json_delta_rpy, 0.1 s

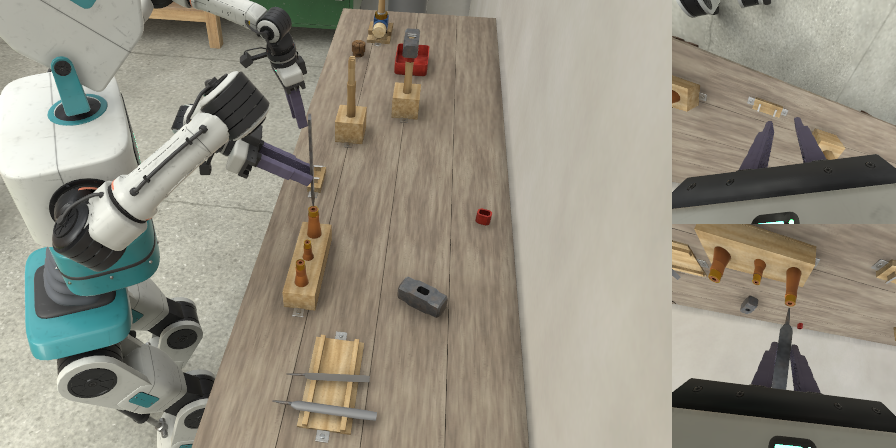R 468 -61 1008, 81 -33 -49, 38 93 0, 24. L 544 219 957, 18 0 -98, 1 100 0, 39. Base. Camera 175 -1013 1813, 26 68 -69, 93 -36 0

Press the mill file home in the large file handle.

{"right": {"position": {"x": -0.5, "y": 0.1, "z": -3.6}, "grip": 0.13}}
